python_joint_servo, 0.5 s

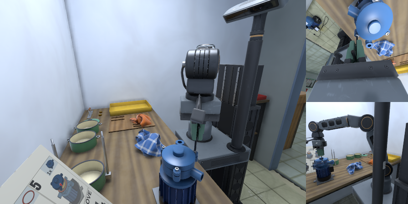R joints -55 14 83 0 83 -13, 316 372 242, 0 0 -100, 93 -37 0, 5. Torso joints 377. Base. Camera 510 679 445, -21 -93 -30, -97 23 -2
arm.servo_j([-0.969, 0.252, 1.442, 0.000, 1.449, -0.227])
arm.gripper.move(0.005)
torso.move(0.377)
base.move(0.000, 0.000, 0.000)

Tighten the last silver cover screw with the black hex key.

arm.servo_j([-0.969, 0.254, 1.458, 0.000, 1.431, -0.314])
arm.gripper.move(0.002)
